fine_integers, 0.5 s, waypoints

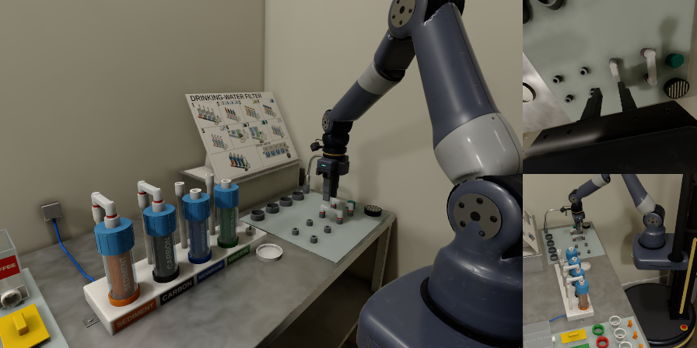R 508 -100 90, 0 1 -100, 30 -95 -1, 32. Base. Camera -82 498 418, 82 -49 -31, -51 -86 1
50778,-9962,9023,-30960,-4735,-9,3154,0,0,0

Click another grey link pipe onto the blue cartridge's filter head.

51309,-11542,7493,-31035,-4745,-37,3154,-9,-12,-1
